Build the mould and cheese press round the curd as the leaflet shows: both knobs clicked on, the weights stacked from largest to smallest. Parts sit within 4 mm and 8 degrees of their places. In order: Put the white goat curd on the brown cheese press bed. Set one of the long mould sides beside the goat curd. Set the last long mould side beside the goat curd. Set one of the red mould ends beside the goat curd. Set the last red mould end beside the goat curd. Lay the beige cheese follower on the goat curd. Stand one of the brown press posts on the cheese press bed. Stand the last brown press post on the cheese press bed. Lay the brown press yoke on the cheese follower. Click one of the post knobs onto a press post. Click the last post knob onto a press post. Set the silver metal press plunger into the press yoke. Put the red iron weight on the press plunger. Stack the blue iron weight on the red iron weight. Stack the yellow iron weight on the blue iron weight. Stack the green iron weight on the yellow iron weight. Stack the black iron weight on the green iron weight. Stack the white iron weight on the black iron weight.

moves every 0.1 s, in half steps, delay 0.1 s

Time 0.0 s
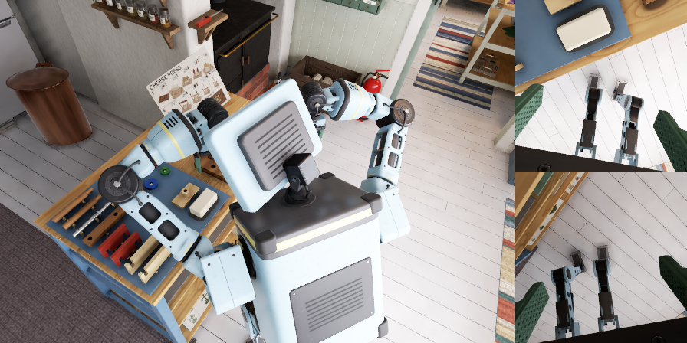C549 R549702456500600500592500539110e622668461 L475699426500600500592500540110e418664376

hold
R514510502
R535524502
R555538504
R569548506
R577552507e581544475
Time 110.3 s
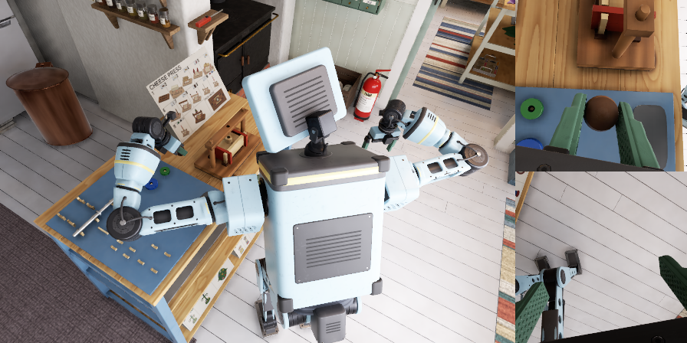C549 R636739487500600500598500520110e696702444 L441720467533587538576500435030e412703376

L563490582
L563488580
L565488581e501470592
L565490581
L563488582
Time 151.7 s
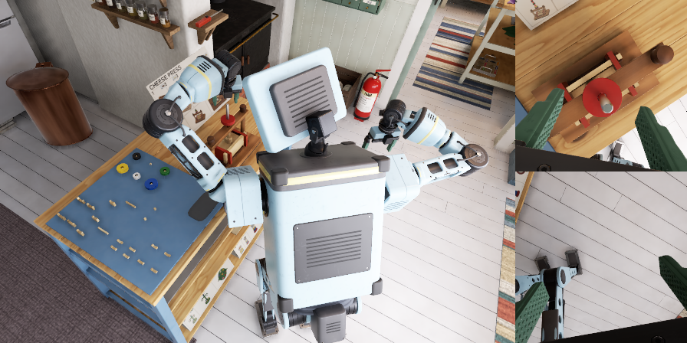C549 R636739487500600500598500520110e696702444 L472693506493595530597499526072e435651423

L424520454
L421534451e440552444
L419542450500500500500
L417542450
L416542447
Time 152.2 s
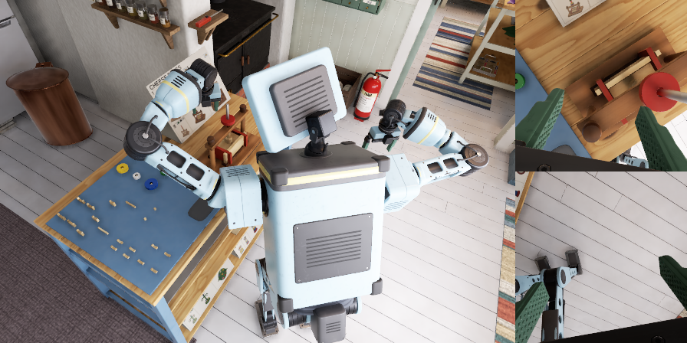C549 R636739487500600500598500520110e697702444 L452700492493595530597499526072e420665407

L416542447500500500503
L416544447
L416544447
L416542447
L418544448
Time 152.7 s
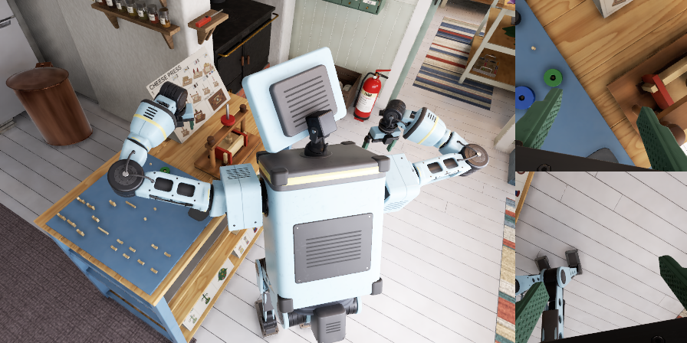C549 R636739487500600500598500520110e697702444 L429712478494595531597498525075e411688390

L420550448
L421556451
L428566455
L434574461e512580462
L445584467e516568461
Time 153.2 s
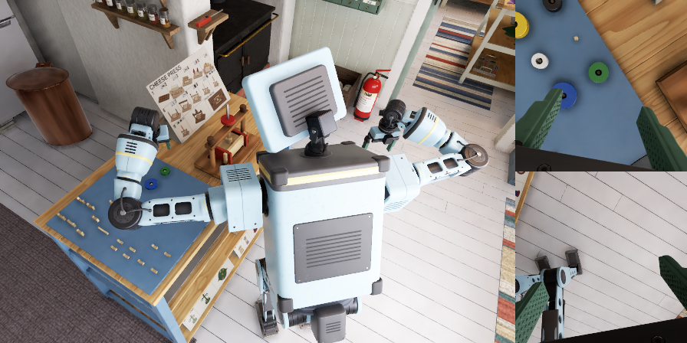C549 R636739487500600500598500520110e697702444 L409728464494595531597498525075e412714379

L456590472e519564466
L468586480e519556472
L479580487e518544476
L490568493e515534484
L495556496
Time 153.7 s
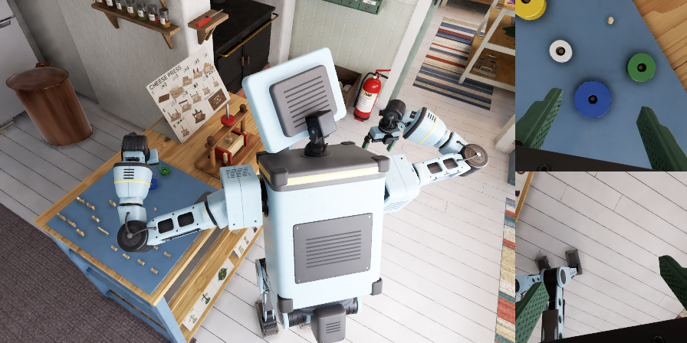C549 R636739487500600500598500520110e696702444 L399751458494595531597498525075e417728371

L498540499
L498528499
L500514500
hold
hold
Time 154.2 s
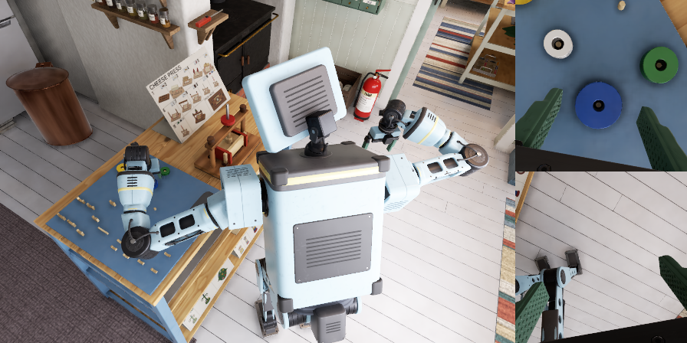C549 R636739487500600500598500520110e696701444 L399759458493595531597499526075e418731370

L500516500499498502500
L500532500
L500536500
L498530499
L500520500
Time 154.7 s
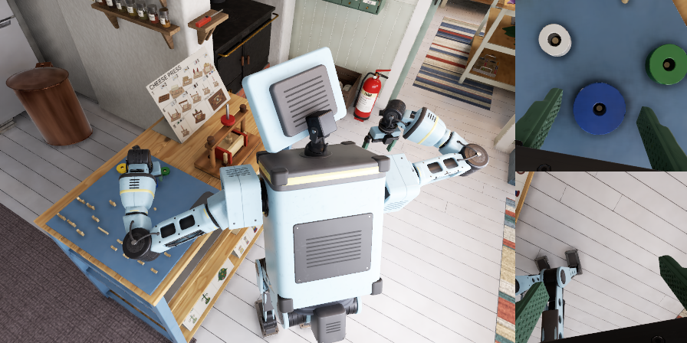C549 R636739487500600500598500520110e696701444 L399765458492595530596500526075e419733369

L500510500
hold
hold
L500500500500500500468
hold
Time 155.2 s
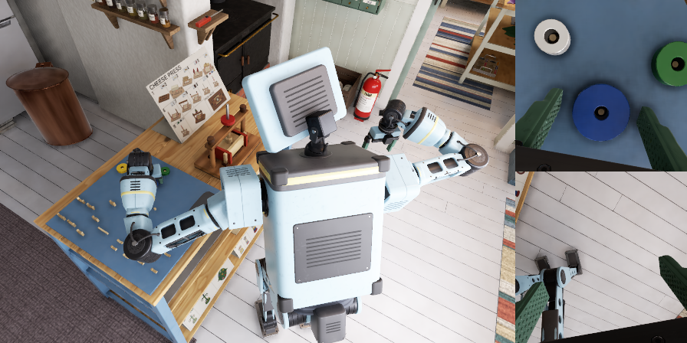C549 R636739487500600500598500520110e696701444 L399768458492595530596500526074e419733369

hold
hold
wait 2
L500496500
L500476500
L502450501
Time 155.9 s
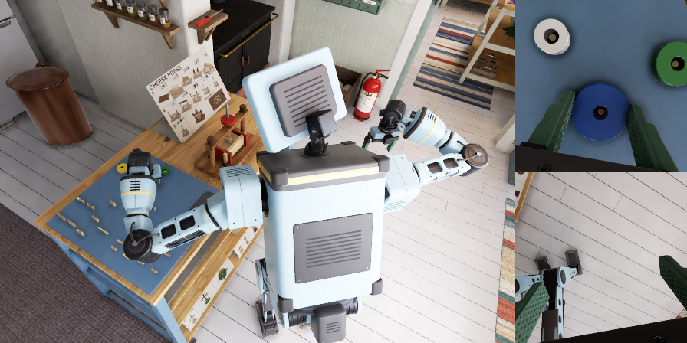C549 R636739487500600500598500520110e696702444 L399767458492595530596499526052e419733369

L507428504
L512410508
L523404515
L533406521
L544412528
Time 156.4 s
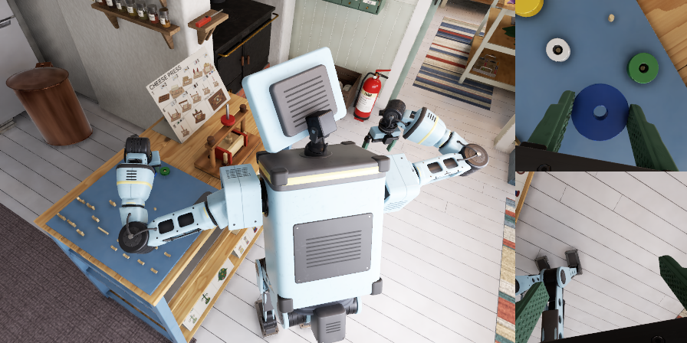C549 R636739487500600500598500520110e696701444 L402745460492595530596500526052e414722375

L555420533
L563430540
L570438544
L575444548
L577448549
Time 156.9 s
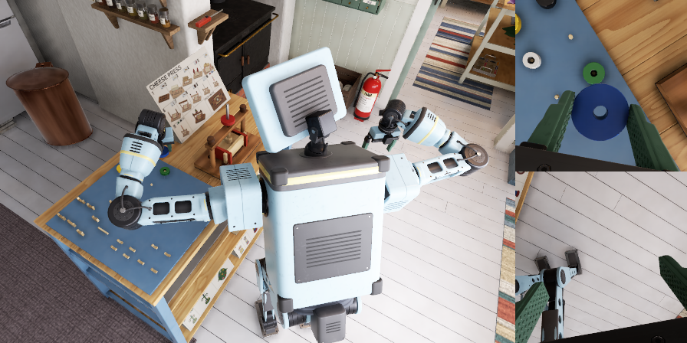C549 R636739487500600500598500520110e696701444 L419725471492595530596500526052e410698386

L577450549
L575448548e517412553
L575448548e525416556
L577450549e531418556
L577448549
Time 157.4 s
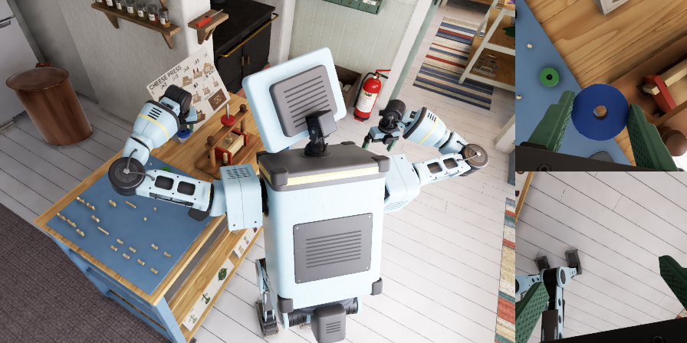C549 R636739487500600500598500520110e696702444 L439711484492595530596500527052e416673400

L577448549
L575448548
L575448548
L573450548
L572452545
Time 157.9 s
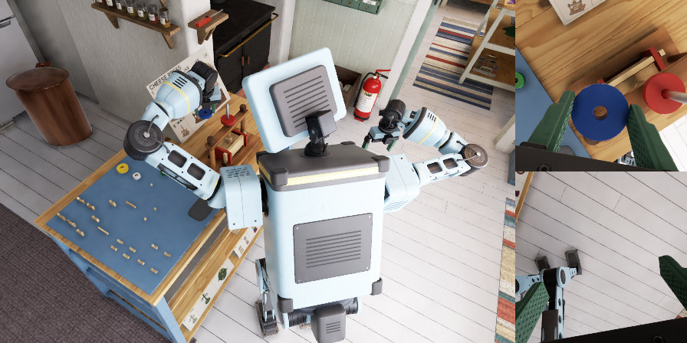C549 R636739487500600500598500520110e696702444 L460697498492595530596500527052e430654416

L563460540
L553470533
L540490525501502498500
L530510520
L517522512
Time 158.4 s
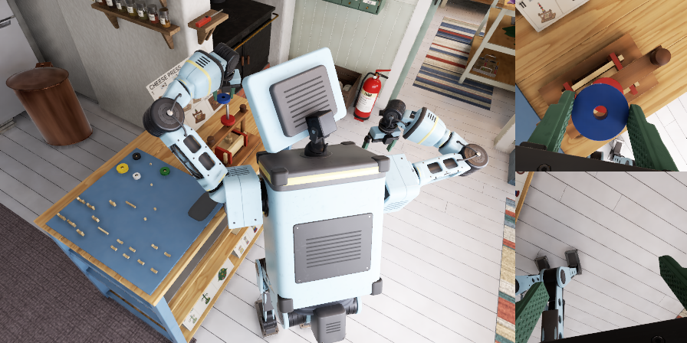C549 R636739487500600500598500520110e696702444 L475690507493595530597499526052e440648426

L507520504e495508509
L500512500
hold
hold
hold
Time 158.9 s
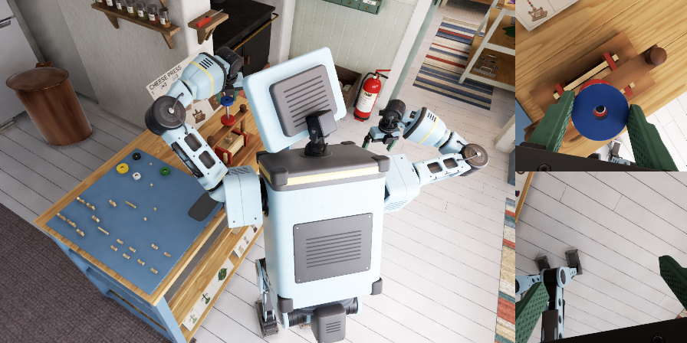C549 R636739487500600500598500520110e696702444 L476694508493595530597499526052e439649427

L502506499
L502516499
L502522501
L500528500
L500538500
L500546500
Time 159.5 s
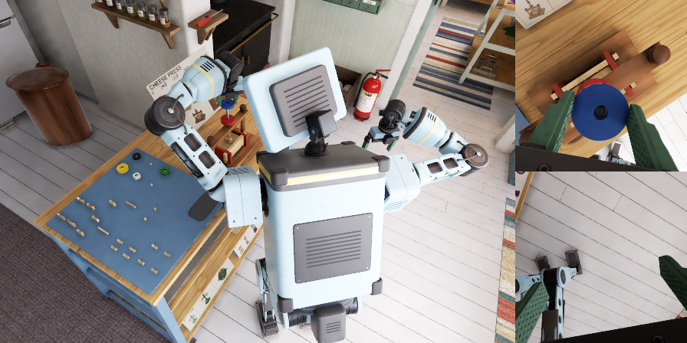C549 R636739487500600500598500520110e696702444 L476700508493595530597499526052e438651428

L501550498
L499552498
L500546500
L500536500
L500518500
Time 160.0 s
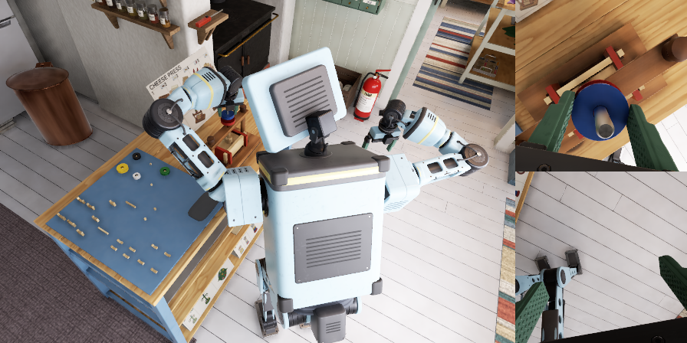C549 R636739487500600500598500520110e696702444 L476713508493595530597499526052e436654430

hold
hold
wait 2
L500500500500500500514
hold
hold
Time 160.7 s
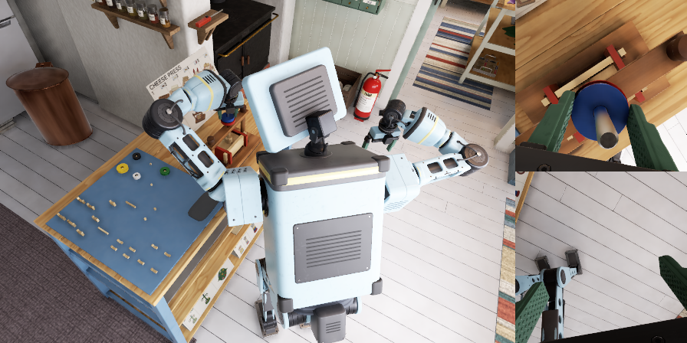C549 R636739487500600500598500520110e696702444 L476715508493595530597499526060e436654430

hold
hold
hold
L500474500
L498444499
L492420498
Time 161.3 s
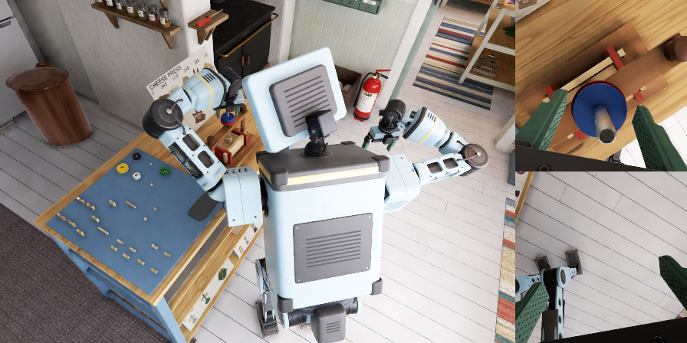C549 R636739487500600500598500520110e696702444 L476709508493595530597499526066e437652429

L481410494e504484480
L455416488e490496472
L428438482e474508463
L408474478e460522459
L401506476
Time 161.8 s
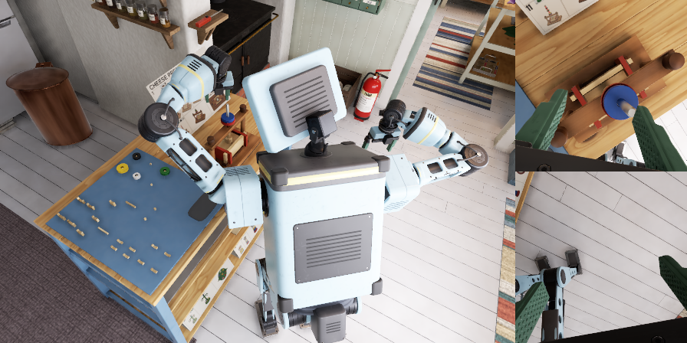C549 R636739487500600500598500520110e696702444 L461691504493595530597499526066e432653420

L399526475
L401536474
L401538474
L401538476500498500503
L401538476
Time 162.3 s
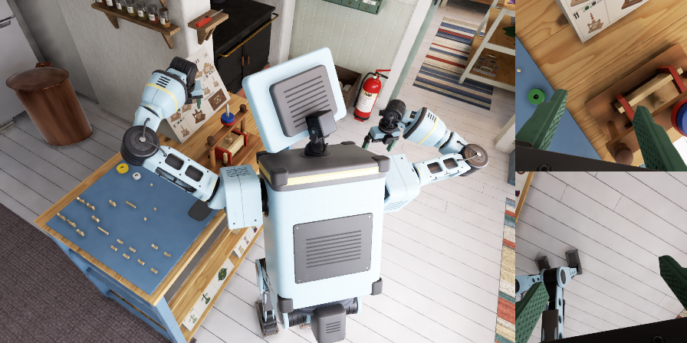C549 R636739487500600500598500520110e697702444 L434700497494595530597498526067e420665408

L401538476499500502500
L401536474
L401536474
L403538477e480550475
L403538477
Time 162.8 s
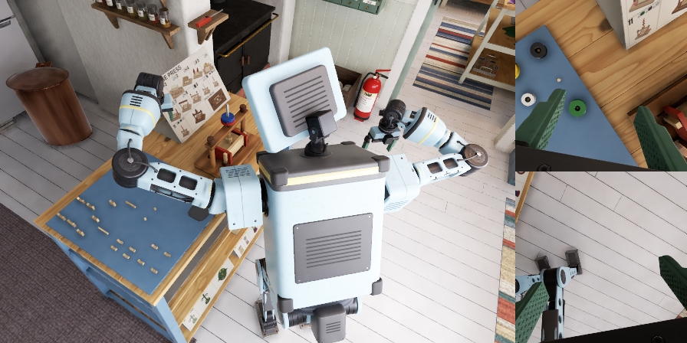C549 R636739487500600500598500520110e696702444 L407711490493595530597499526069e414679399

L401538476
L401538476
L405544475
L409550476
L415560478
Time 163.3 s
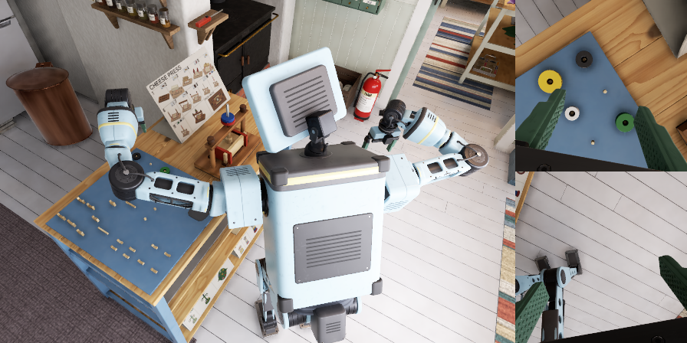C549 R636739487500600500598500520110e696702444 L381723483493595530597499526069e411687396

L422570482
L436582485
L448588486
L463588491
L476580495
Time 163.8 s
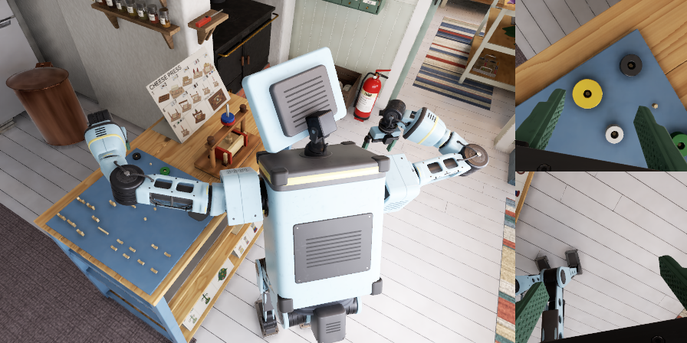C549 R636739487500600500598500520110e696702444 L364745478493595530597499526069e410692397

L488568498
L494556498
L496540499
L498526499
L500512500
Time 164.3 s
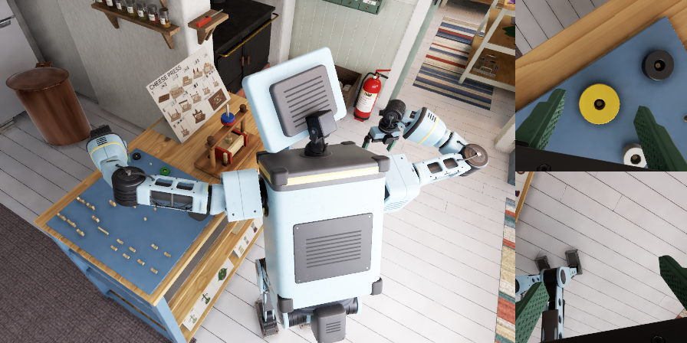C549 R636739487500600500598500520110e696702444 L362759477492595530596500526069e410695399

hold
hold
L502518501500498500500
L502534501
L502536501
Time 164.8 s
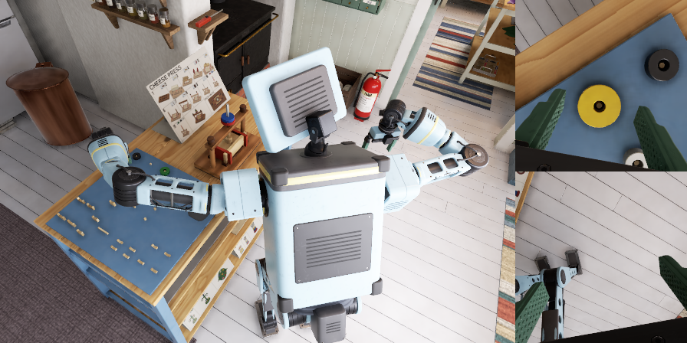C549 R636739487500600500598500520110e696702444 L363763477492595530596500527069e410696399

L499528502
L500520500
L500510500
L500504500
hold
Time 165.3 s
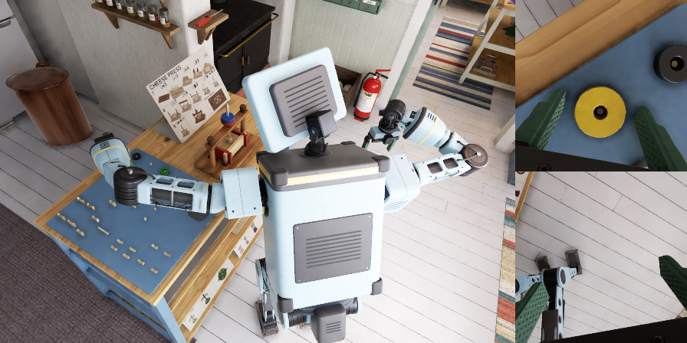C549 R636739487500600500598500520110e696702444 L363767478492595530596500527069e410696400

hold
L500500500501500498468
hold
hold
hold
hold
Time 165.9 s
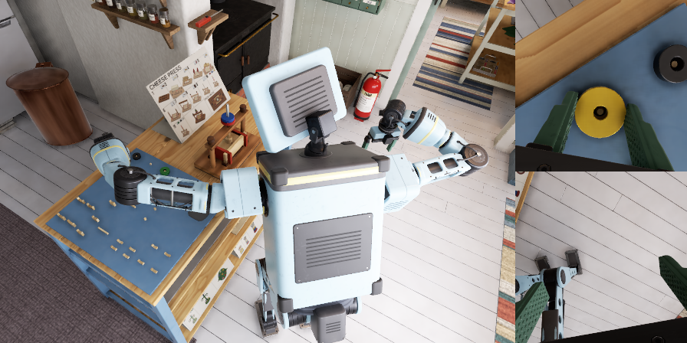C549 R636739487500600500598500520110e696702444 L363767478492595530596499527046e410696400

hold
L500486500
L502462501
L508436502
L515414505
L531406507
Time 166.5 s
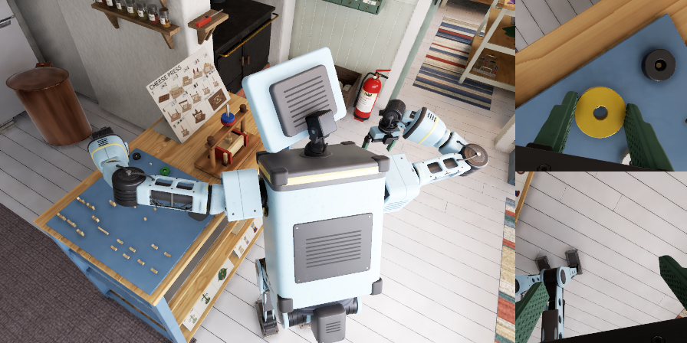C549 R636739487500600500598500520110e696702444 L364755478493595530596499527046e410694398

L552410514
L570420517
L582434521e501496490
L589444523500500500500
L594452522
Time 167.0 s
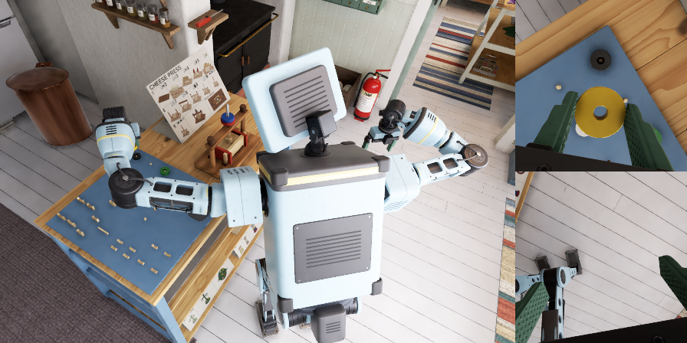C549 R636739487500600500598500520110e696702444 L383735483492595530596499527046e410692394

L595450525
L595452525
L595450525
L595452523
L595452523500502500500
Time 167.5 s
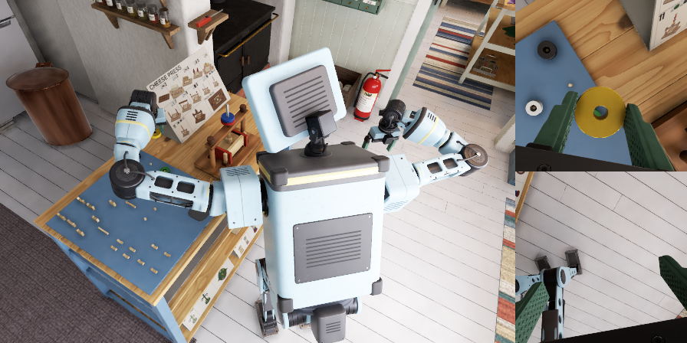C549 R636739487500600500598500520110e696702444 L409721490492595530596499527046e412682398

L594452522
L593452524e519456535
L593450524
L595452525
L595450523
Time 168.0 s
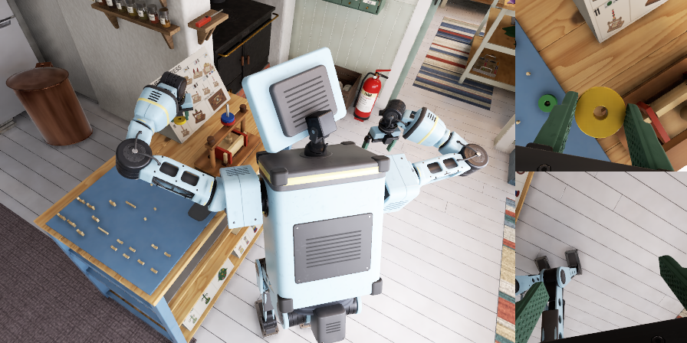C549 R636739487500600500598500520110e696702444 L435708497492595530596499527046e419669408

L594450522
L593452524
L593452524
L591452524
L585456522
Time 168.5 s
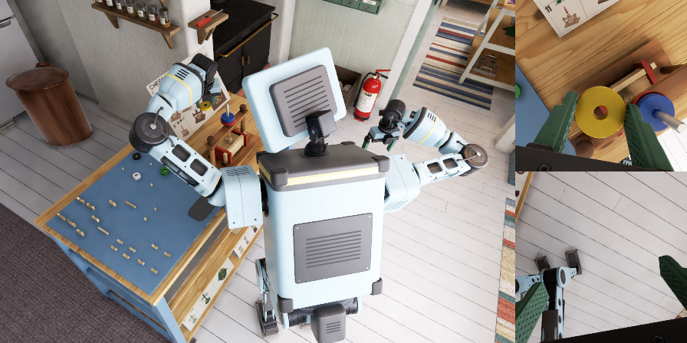C549 R636739487500600500598500520110e696702444 L460695504492595530596499527046e431654420

L576462519e543470536
L560480514
L545504512
L531518507
L516522503
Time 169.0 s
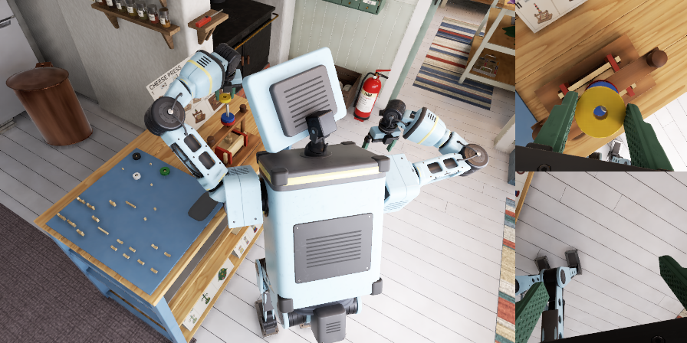C549 R636739487500600500598500520110e696702444 L476692508492595530596499527046e440649427

L504516501
L498508499
hold
hold
hold
L502508499
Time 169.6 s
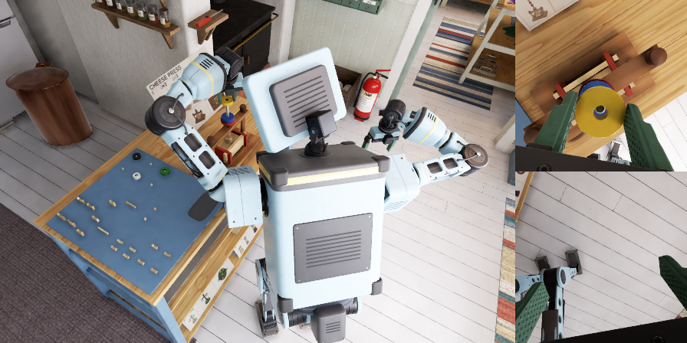C549 R636739487500600500598500520110e696702444 L476694508493595530596499526046e439649427

L502518499
L502528501498500499500
L499536502
L499546502
L500552500
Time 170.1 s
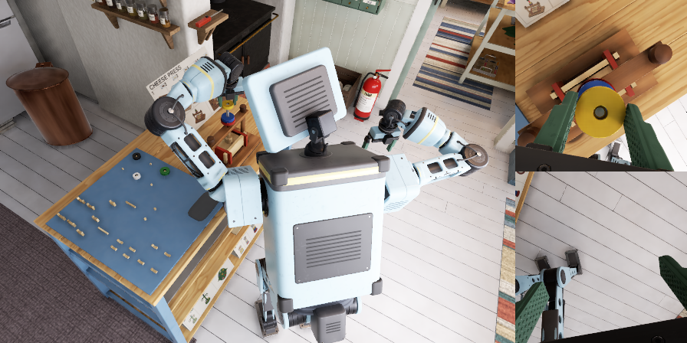C549 R636739487500600500598500520110e696702444 L476701508493595529596499527046e438651429

L499550498
L499542498
L498524499
hold
hold
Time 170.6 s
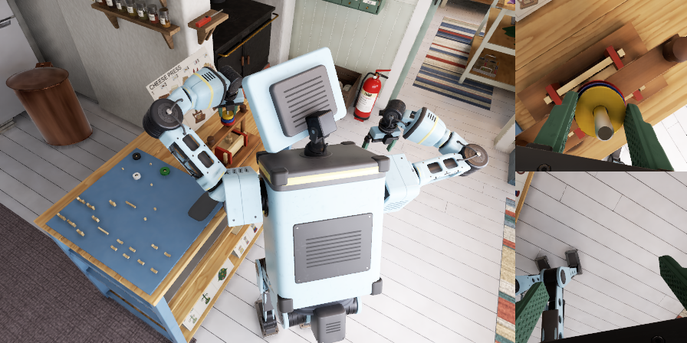C549 R636739487500600500598500520110e696702444 L476712508493595529596499527046e436654430

hold
L500500500502500501514
hold
hold
hold
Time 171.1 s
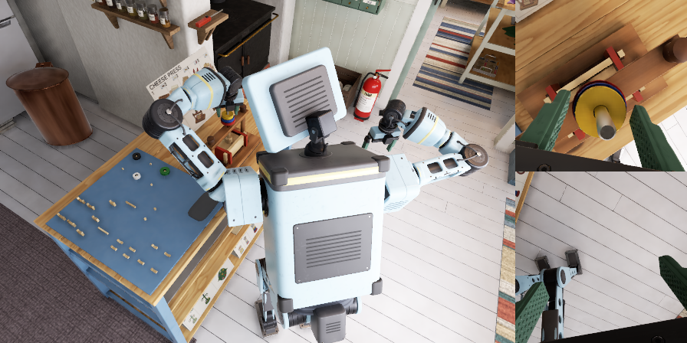C549 R636739487500600500598500520110e696702444 L476712508493595530596499527060e436654429

hold
hold
L500476500
L500448500
L499430498
L493424496
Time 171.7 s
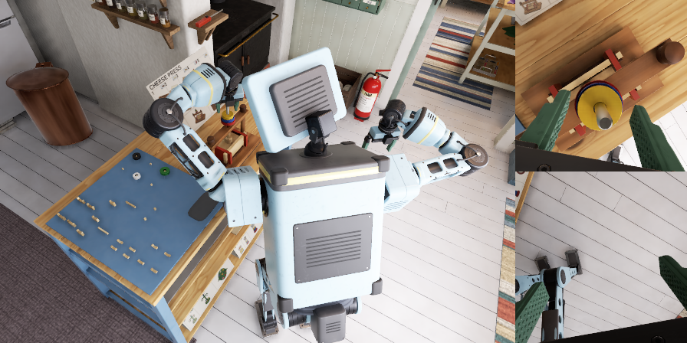C549 R636739487500600500598500520110e696702444 L476702508493595530596499526060e438651428

L472434487e493494481
L452454479
L437486472
L430514468
L423532464
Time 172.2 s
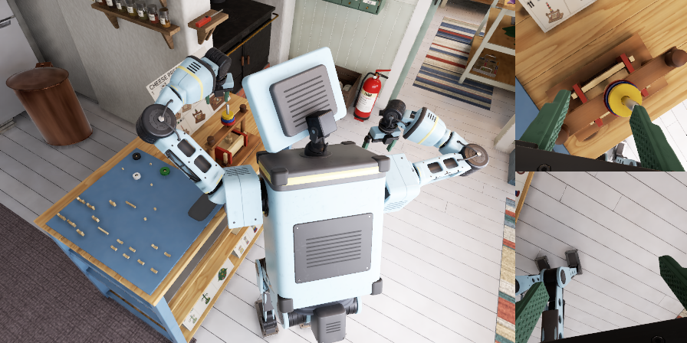C549 R636739487500600500598500520110e696701444 L463694502493595530596499526060e431653419

L417540462
L414544461
L414544461498500499503
L416544460e457568449
L416544460
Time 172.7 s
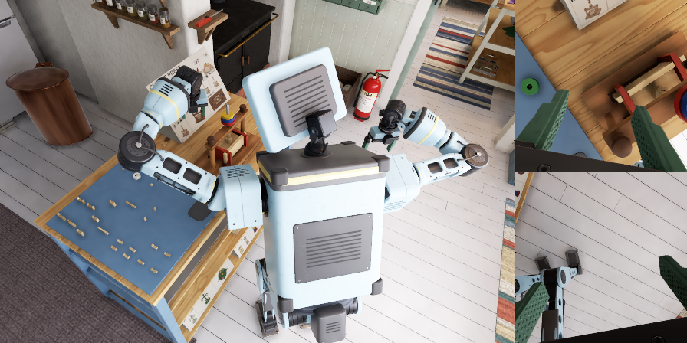C549 R636739487500600500598500520110e696702444 L440706491494595530597498526063e418669404

L417548462
L421552465
L426562467
L434570469
L442580472
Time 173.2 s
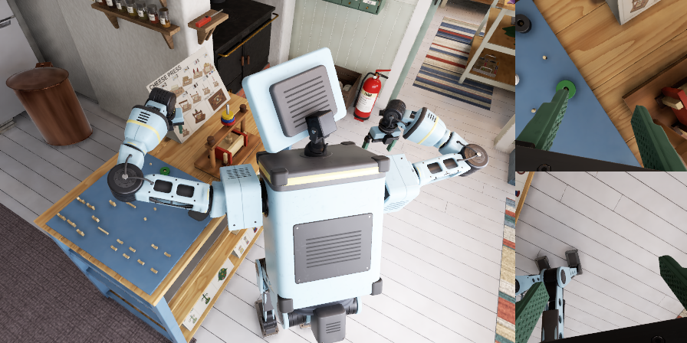C549 R636739487500600500598500520110e696702444 L420722481494595530597498526063e411689392

L451586477
L462590482
L471592487
L481584492
L489576495
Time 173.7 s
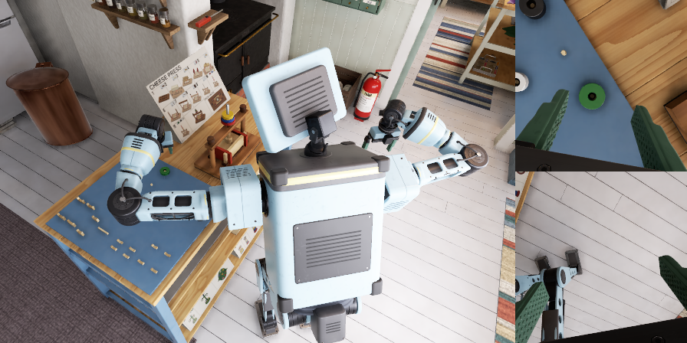C549 R636739487500600500598500520110e696702444 L410746477494595530597498526063e410704384

L495562496
L498550499502500501500
L500536500
L500524500
L500514500
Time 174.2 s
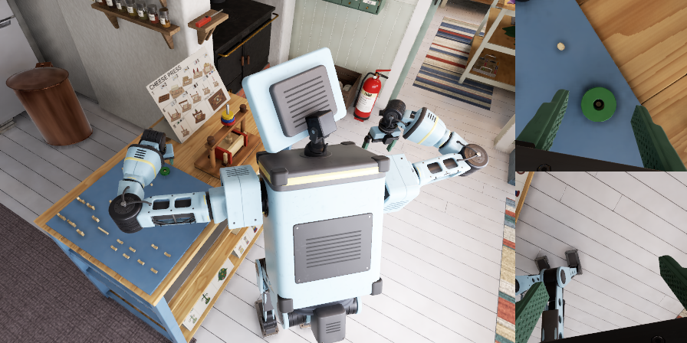C549 R636739487500600500598500520110e696702444 L409759476493595530597499526063e410708383

hold
hold
hold
L501516498499498502500
L501532498
L500536500
